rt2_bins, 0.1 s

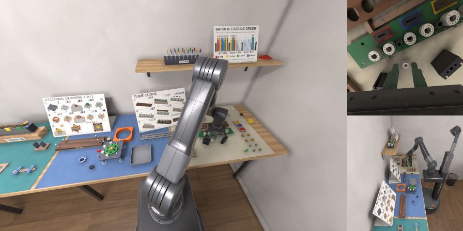R 397 -378 39, 0 0 -100, -36 -93 0, 26. Base. Head -9 41. Camera -85 -15 723, 74 -11 -66, -15 -99 0

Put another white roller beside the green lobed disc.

0 128 128 124 128 128 128 194 128 128 128 128 128
